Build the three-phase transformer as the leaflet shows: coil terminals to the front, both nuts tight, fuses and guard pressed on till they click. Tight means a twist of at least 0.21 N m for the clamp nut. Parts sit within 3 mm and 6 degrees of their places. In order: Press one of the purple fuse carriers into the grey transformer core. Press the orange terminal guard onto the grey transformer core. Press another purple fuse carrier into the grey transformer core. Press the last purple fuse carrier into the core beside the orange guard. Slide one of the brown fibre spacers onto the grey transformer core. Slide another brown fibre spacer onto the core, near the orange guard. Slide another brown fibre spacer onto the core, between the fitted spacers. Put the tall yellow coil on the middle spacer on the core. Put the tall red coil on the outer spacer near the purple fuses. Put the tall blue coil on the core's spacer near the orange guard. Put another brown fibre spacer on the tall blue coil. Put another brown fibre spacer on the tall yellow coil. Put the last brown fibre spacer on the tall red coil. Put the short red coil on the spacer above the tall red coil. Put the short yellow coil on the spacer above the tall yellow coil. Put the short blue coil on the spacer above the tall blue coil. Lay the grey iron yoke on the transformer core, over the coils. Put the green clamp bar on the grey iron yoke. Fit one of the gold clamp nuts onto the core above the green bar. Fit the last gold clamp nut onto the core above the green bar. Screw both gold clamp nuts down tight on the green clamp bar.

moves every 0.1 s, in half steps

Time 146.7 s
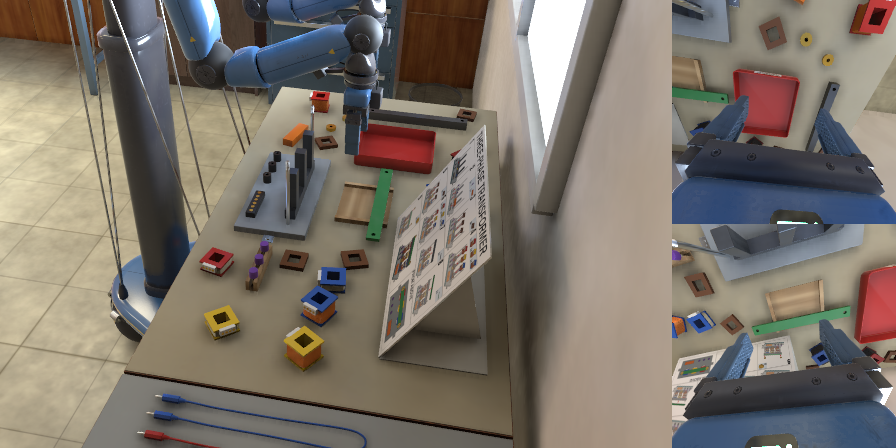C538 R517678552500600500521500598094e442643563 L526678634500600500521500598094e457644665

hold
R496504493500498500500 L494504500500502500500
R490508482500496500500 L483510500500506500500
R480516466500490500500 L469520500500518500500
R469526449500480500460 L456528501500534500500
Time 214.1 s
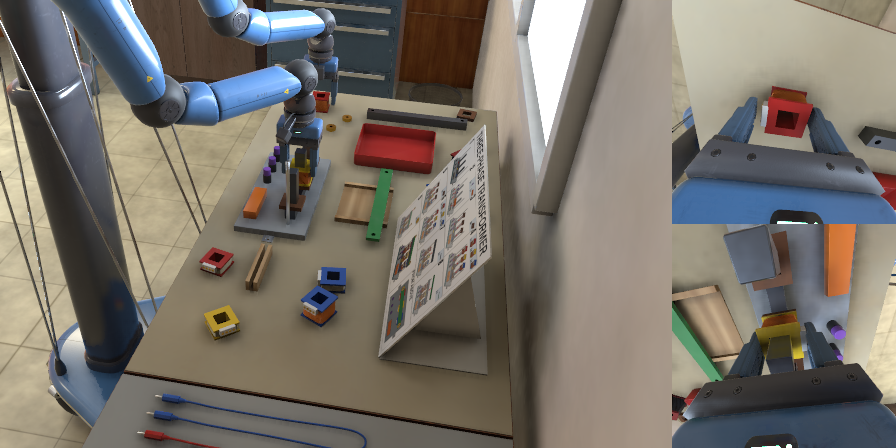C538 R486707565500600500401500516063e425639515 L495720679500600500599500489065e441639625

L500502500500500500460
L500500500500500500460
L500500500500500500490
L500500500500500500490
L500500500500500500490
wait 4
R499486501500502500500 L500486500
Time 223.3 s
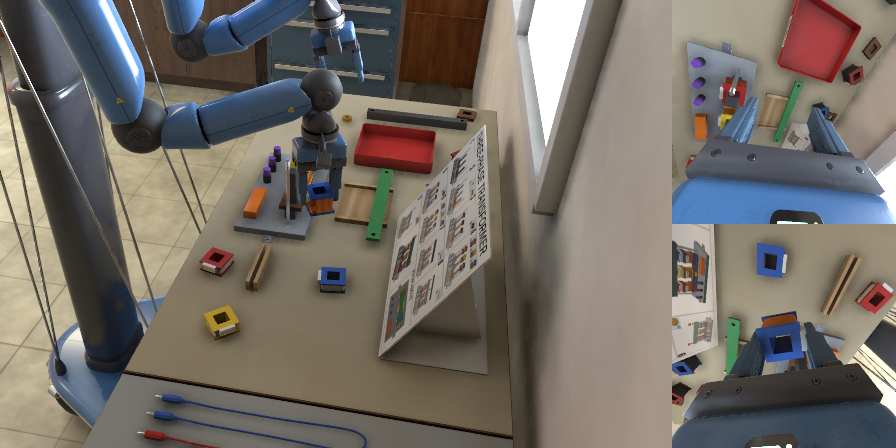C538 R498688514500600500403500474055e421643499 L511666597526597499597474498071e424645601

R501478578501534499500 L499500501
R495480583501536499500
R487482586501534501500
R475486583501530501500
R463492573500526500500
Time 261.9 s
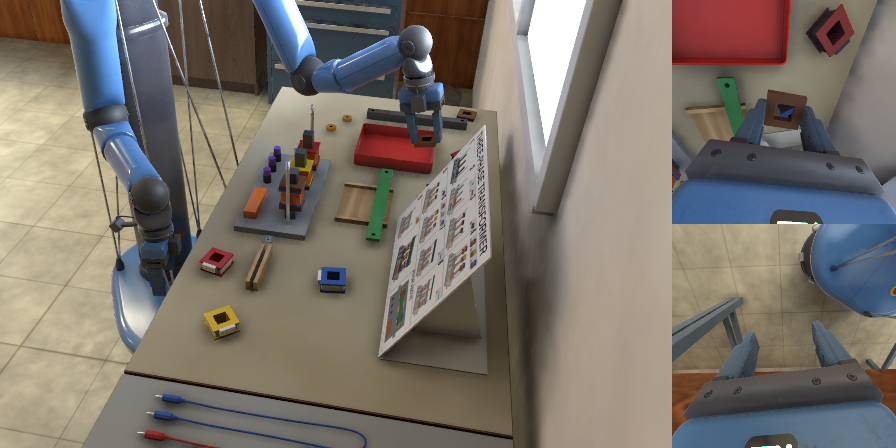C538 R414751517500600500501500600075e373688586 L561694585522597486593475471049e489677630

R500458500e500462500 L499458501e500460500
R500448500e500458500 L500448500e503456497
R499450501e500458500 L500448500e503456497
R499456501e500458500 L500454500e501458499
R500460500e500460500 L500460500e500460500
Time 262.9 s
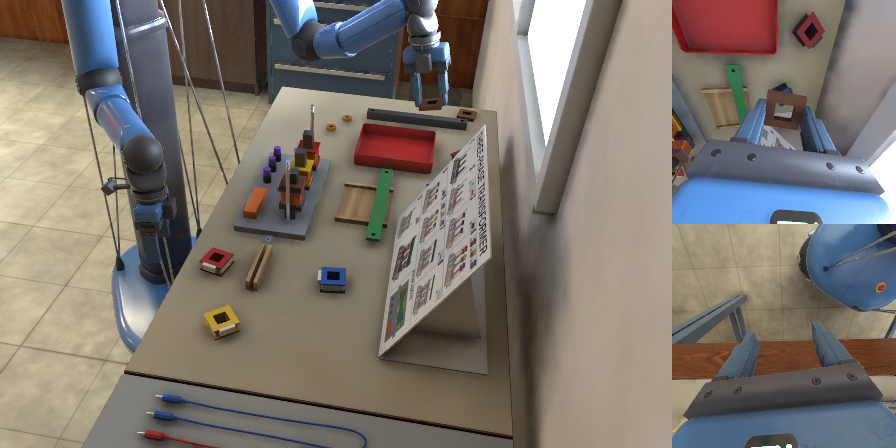C538 R414727517500600500501500600075e373665586 L561670585522597486593475471049e489655630

R500460500e500460500 L499460499e499460501
R500460500e500460500 L499460501e499460501
R500460500e500460500 L499460501e499460501
R500466500e500460500 L500466500e497462503
R500478500e500464500 L500478500e494468503
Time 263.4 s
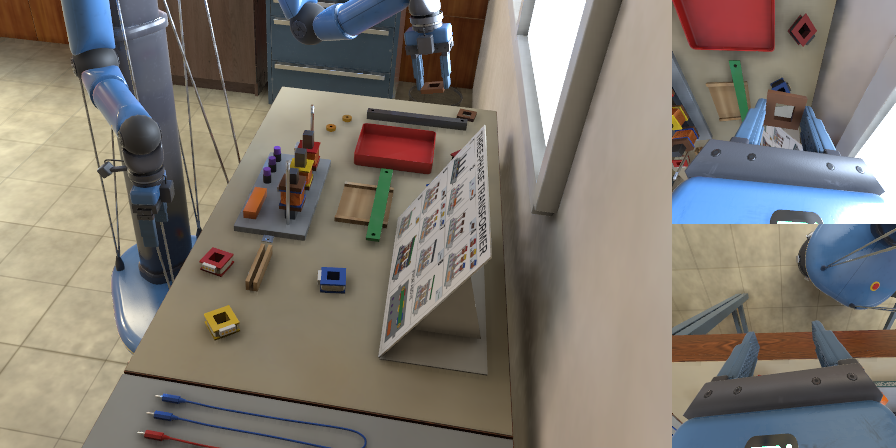C538 R414717517500600500501500600075e373654586 L561660585522597486593475471049e489644630

L500490500
hold
hold
hold
hold
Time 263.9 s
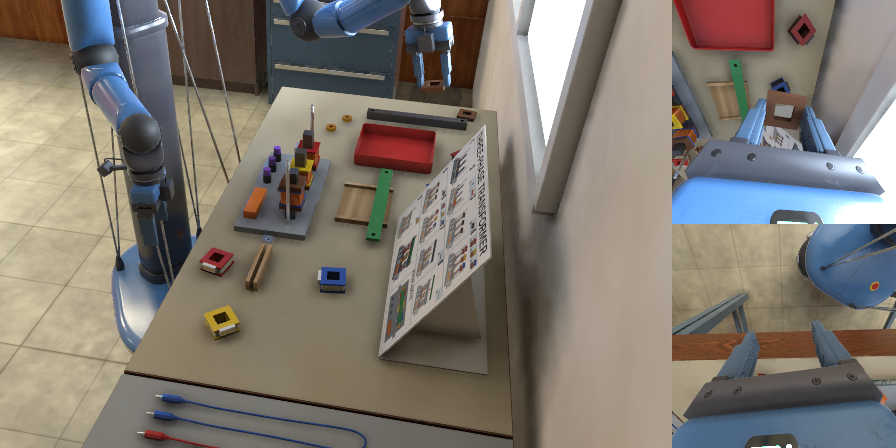C538 R414716517500600500501500600075e373652586 L561660585521597486593475471049e489642630

L487502496
L475508491
L455516486501500501500
L439522478501498504500
L422530473503496506500
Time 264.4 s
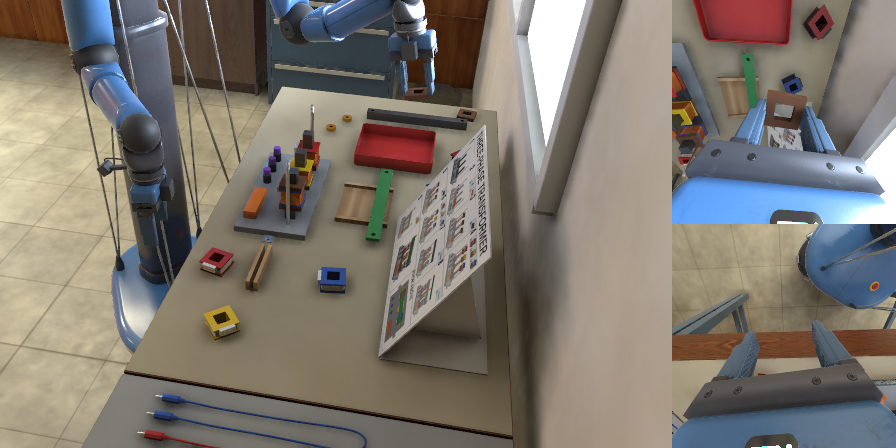C538 R414716517500600500501500600075e373652586 L550664581520597487593477472049e483644631

L411532470503494509500
L405536467506494511500
L405536467506494511500
L405538467506494511500
L405538470506494511500
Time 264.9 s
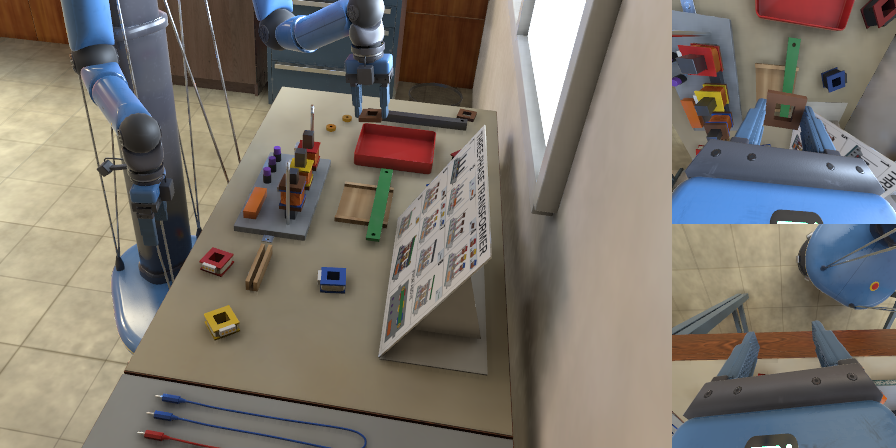C538 R414716517500600500501500600075e373652586 L524674572511599494596487477049e471648631

L404538474507494513500
L403538478506494514500
L403538481506494511500
L404538485504494510500
L417532490503496509500
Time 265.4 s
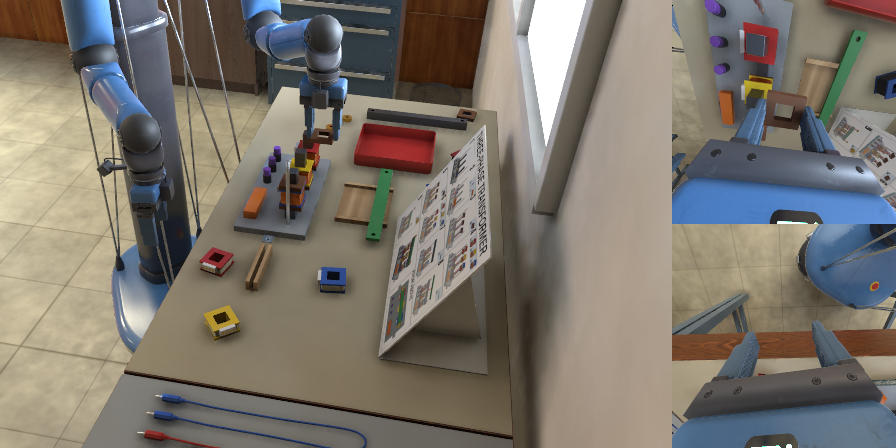C538 R414716517500600500501500600075e373652586 L497685567502600499598498482049e462651634

L431526493501498504500
L449520494500498503500
L467514496
L484506499
hold
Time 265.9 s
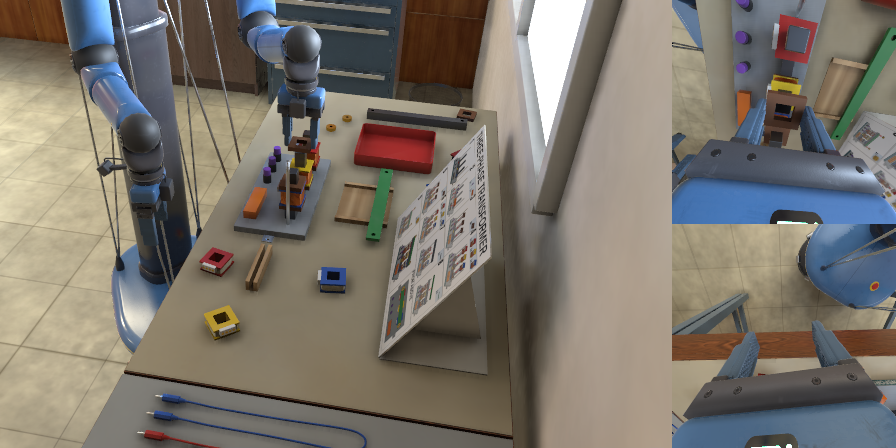C538 R414716517500600500501500600075e373652586 L487689565500600500599500483049e458652637

L500500500
hold
L500500500
L499504499
L500512497501500499500
L501518499
L500520500
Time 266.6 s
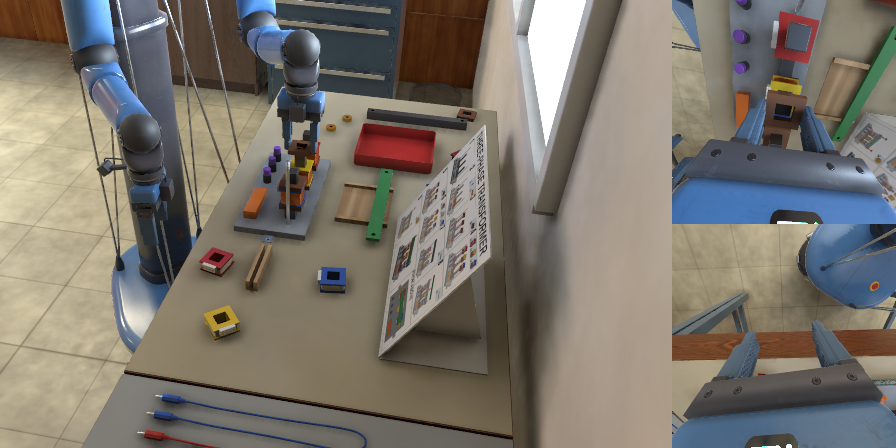C538 R414716517500600500501500600075e373652586 L487692565500600500599500483049e458652637

L499514501
hold
hold
hold
L500508500
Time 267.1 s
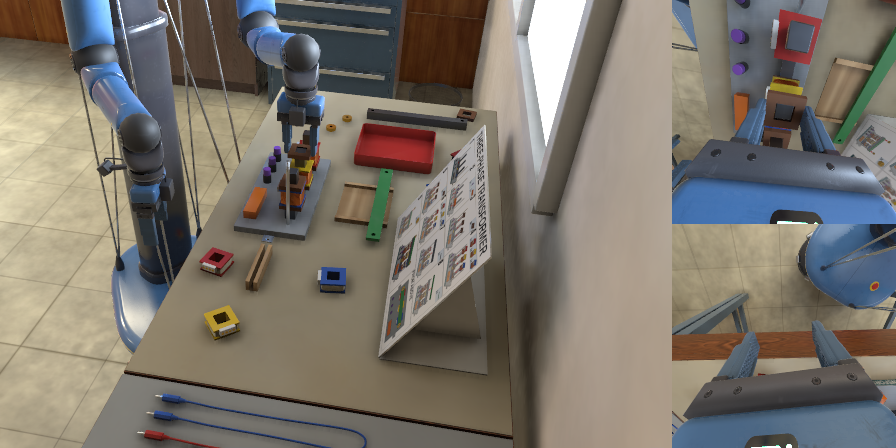C538 R414716517500600500501500600075e373652586 L487694565501600500599499483049e457652637

L500516500
L500524500
L500528500
L500524500
L500518500500500500515
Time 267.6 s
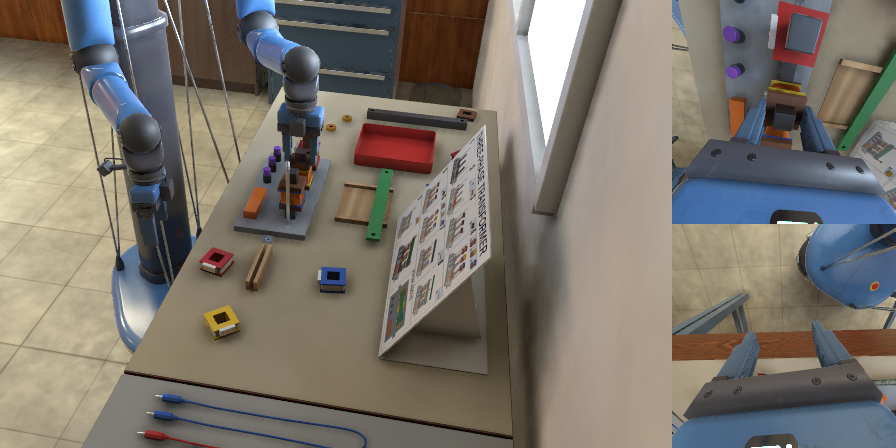C538 R414716517500600500501500600075e373652586 L487700565500600500599500483049e457652638

L500510500
hold
hold
L500496500
L500486500
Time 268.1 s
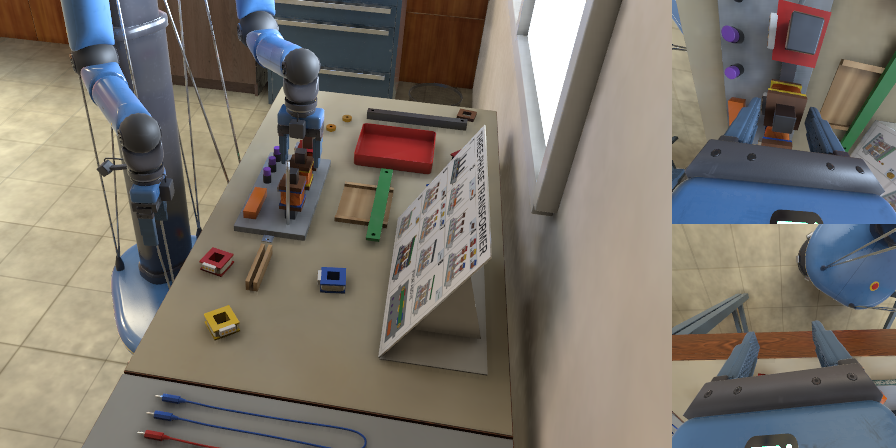C538 R414716517500600500501500600075e373652586 L487700565500600501599500483064e457652638

L500472500
L500456500
L501448501
L513454507
L528468514
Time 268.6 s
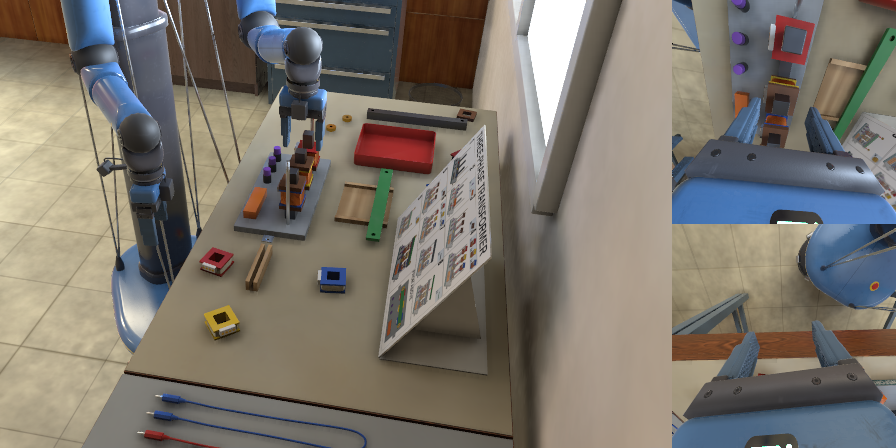C538 R414716517500600500501500600075e373652586 L489689566501600500599500483064e458652637

L551476523497500500500
L571480532
L585482540497502497500
L593484546
L596484549499502496500
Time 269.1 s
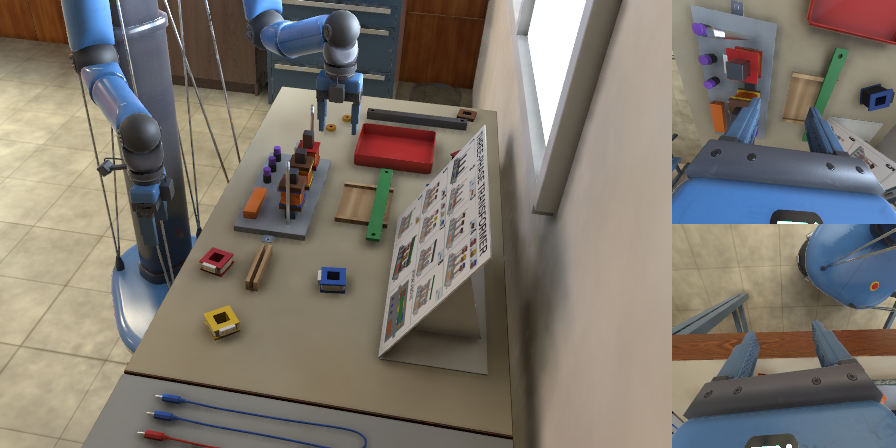C538 R414716517500600500501500600075e373652586 L511684576502600498598498482064e462651638

L594484550497504494500
L593486551497504494500
L594486553500504494500
L593484554501504496500
L592482556500504494500
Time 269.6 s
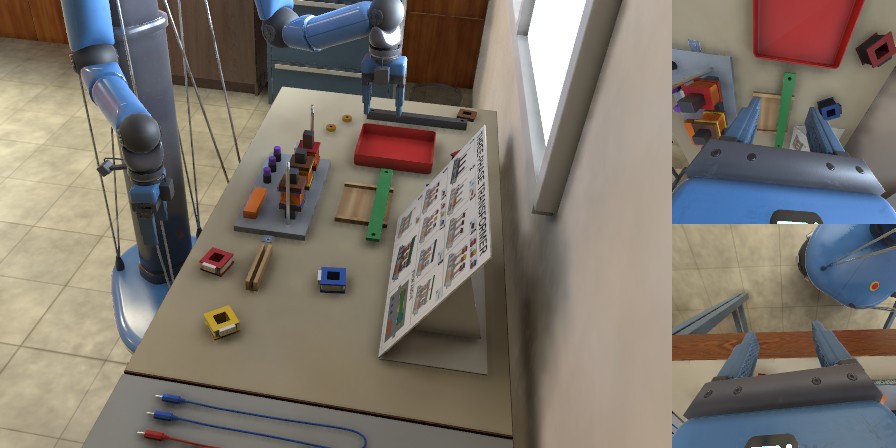C538 R414716517500600500501500600075e373652586 L536680591505600496597494478064e472650638

L592482558500504494500
L589480561501504496500
L584478566503504497500
L582476568503504497500
L579474571501504499500
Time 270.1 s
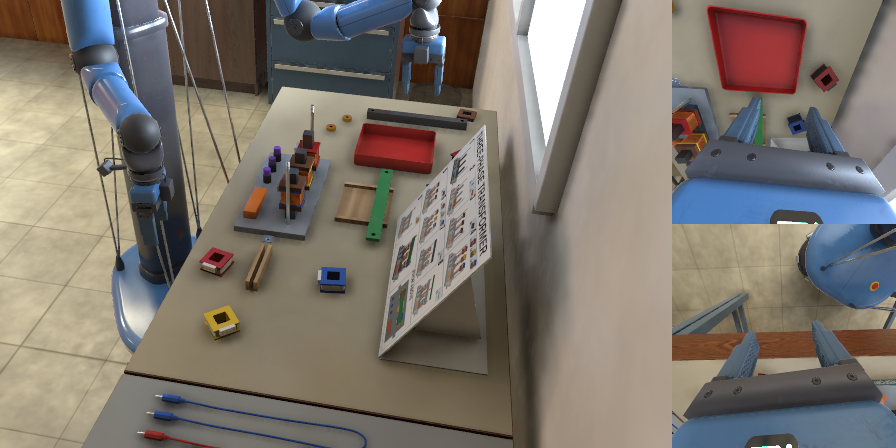C538 R414716517500600500501500600075e373652586 L560674609507600497596492474064e485645639

L575474573503504500500
L572474575503504500500
L567474580503504500504
L565478582504504501500
L562480585504504501500
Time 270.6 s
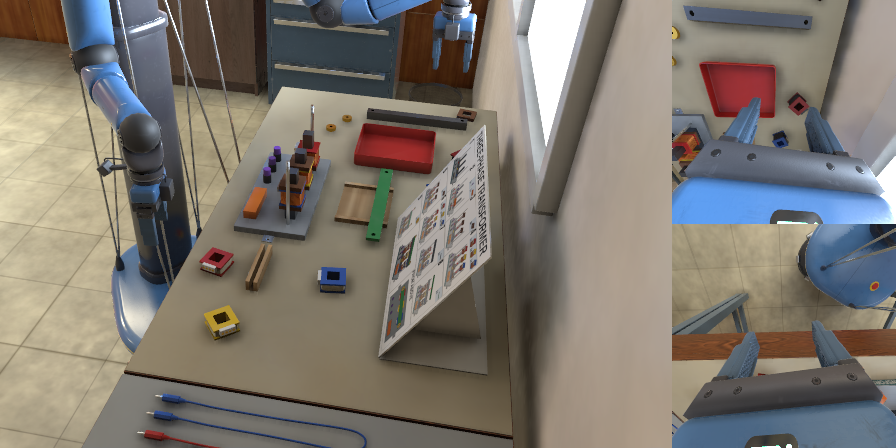C538 R414716517500600500501500600075e373652586 L579668631506600499595494470064e500638644

L562484588503504503500
L559488591503504503500
L555492592503504503500
L552496592501504504500
L550500594
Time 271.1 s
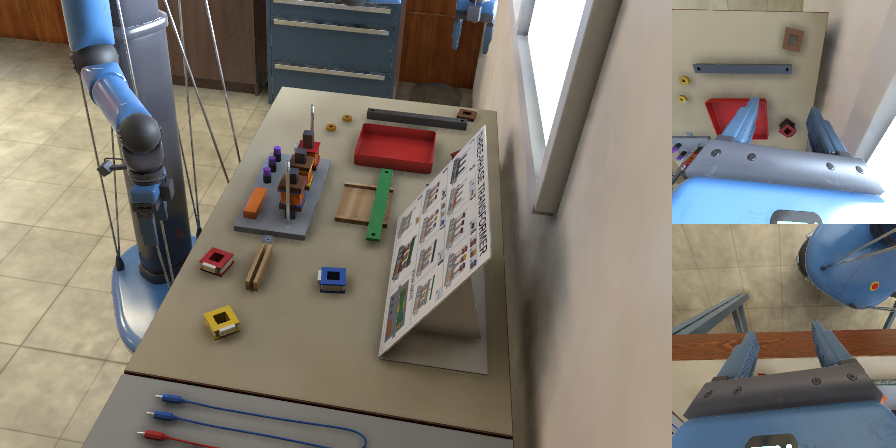C538 R414716517500600500501500600075e373652586 L594665657502600500594498466068e514627654

L549502592500502503500
L542504582
L535502569501500501500
L525502551
L517500531
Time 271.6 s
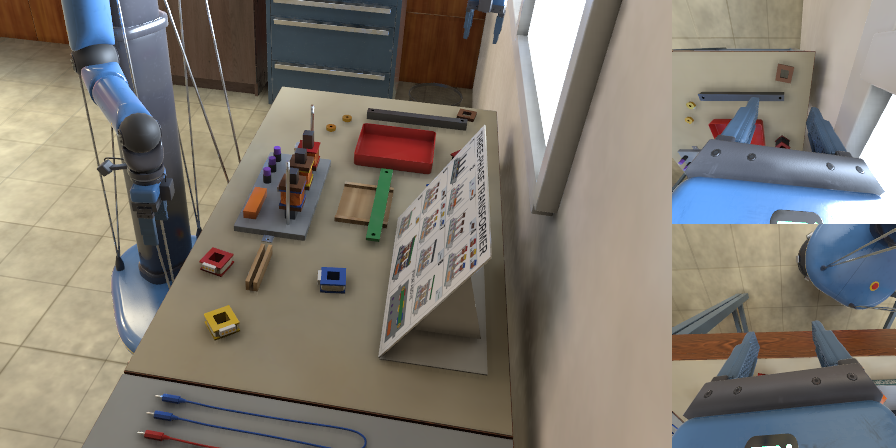C538 R414716517500600500501500600075e373652586 L604667676499600500594501466068e525614664

L507500516
hold
L500500500
hold
hold
R500506500 L500506500
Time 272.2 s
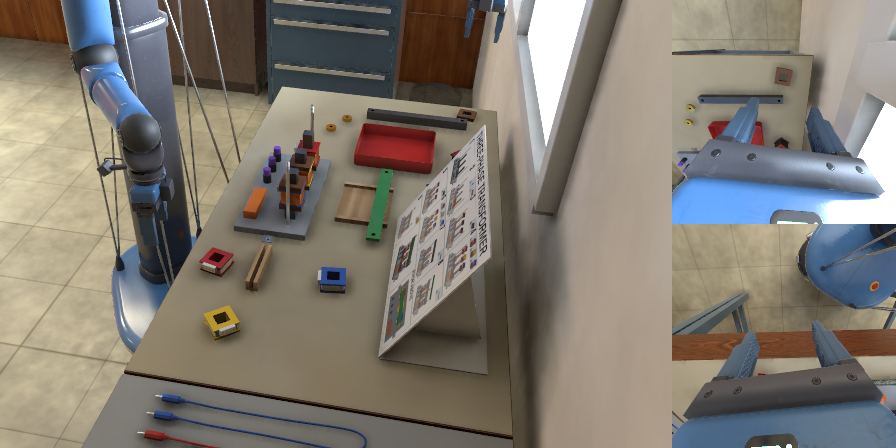C538 R414716517500600500501500600075e373652586 L604667677500600500594500466068e525613665

R500516500e500516500 L500516500e500516500
R500528500e500532500 L499528499e500532500
R500538500e499540501 L499538499e500540500
R500546500e500540500 L500546500e500540500
R500548500e500540500 L500550500e500540500
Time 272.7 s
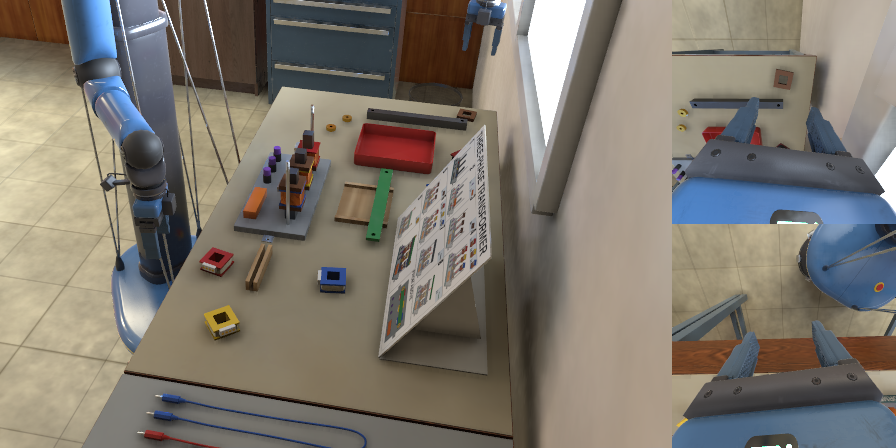C538 R414727517500600500501500600075e373660586 L604677677500600500594500466068e525621665

R500544500e500540500 L500544500e500540500
R499540501e500540500 L500538500e500538500
R499538501e500540500 L500538500e500538500
R499536499e500540500 L500536500e500538500
R499538499e500540500 L500538500e500540500
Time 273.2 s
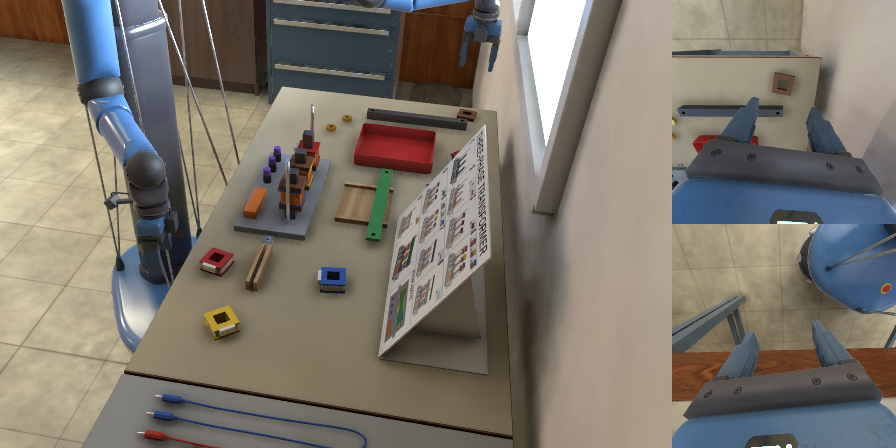C538 R414738517500600500501500600075e373671586 L604688677500600500594500466068e525632665

R500540500e500540500 L500540500e500540500
R500538500e500540500 L499538501e500540500
R500538500e500540500 L499538501e500540500
R500538500e500540500 L500538500e500540500
R500538500e500540500 L500538500e500538500
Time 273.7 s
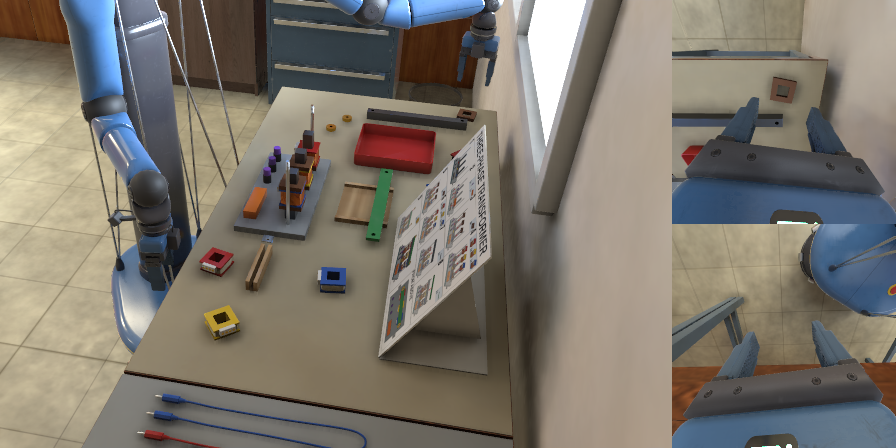C538 R414749517500600500501500600075e373682586 L604699677500600500594500466068e525643665

R500538500e500540500 L500538500e500538500
R500538500e500540500 L500538500e500538500
R500538500e500540500 L500538500e500540500
R500538500e500540500 L500538500e500540500
R500532500e499540501 L500532500e500540500
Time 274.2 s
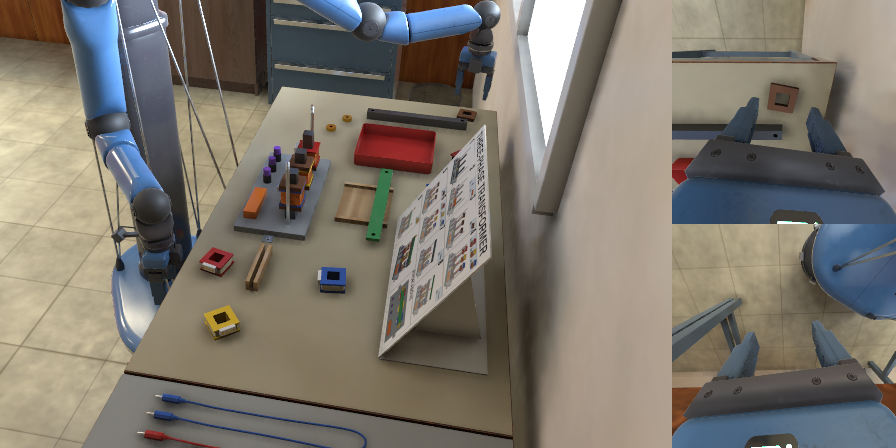C538 R414759517500600500501500600075e373693586 L604710677500600500594500466068e525654665

R500520500e499534501 L500520500e500532500
hold
hold
hold
L497502500
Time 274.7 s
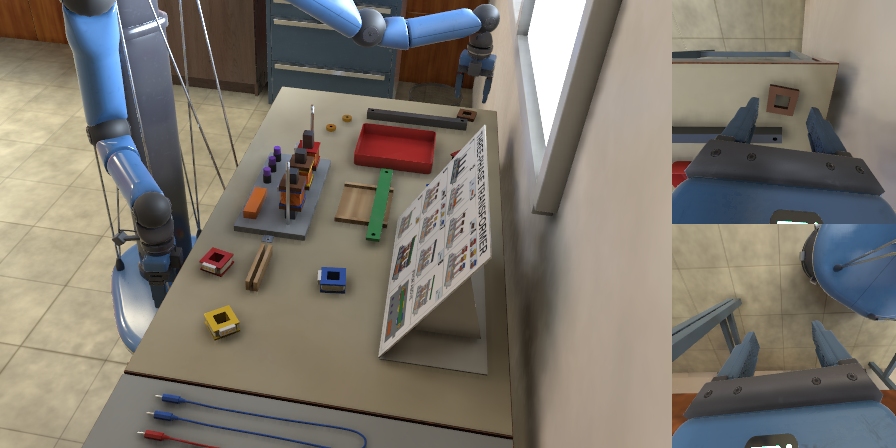C538 R414761517500600500501500600075e373697586 L604711677500600500594500466068e525658665

R500502500
L500502500
L499512499
L497522497500502500500
L494538491
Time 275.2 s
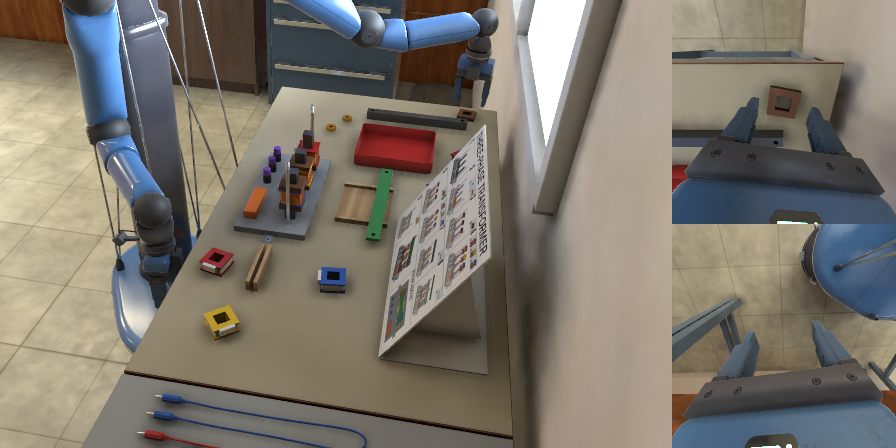C538 R414761517500600500501500600075e373697586 L604715676500600500594500465068e525659665

L496546490
L496542493
L497530497500502500460
L499518499500502500460
L500508500499500499460
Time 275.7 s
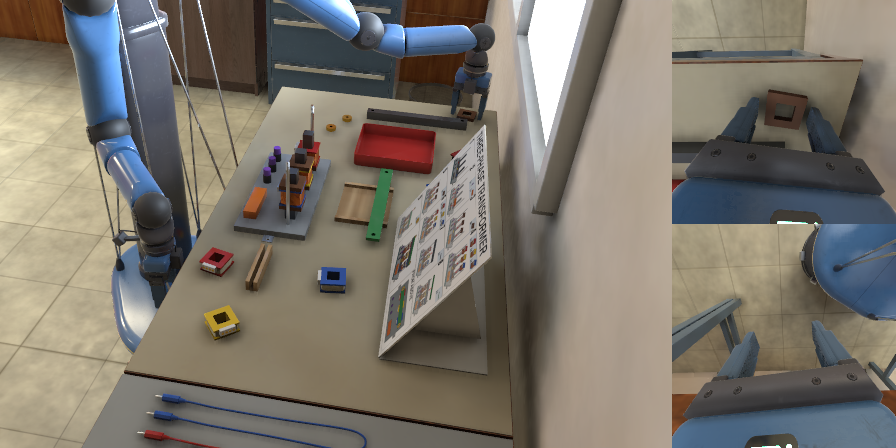C538 R414761517500600500501500600075e373697586 L603724675500600500593500464068e524660664

hold
hold
L500500500500500500460
L500500500501500501490
L500500500500500500490
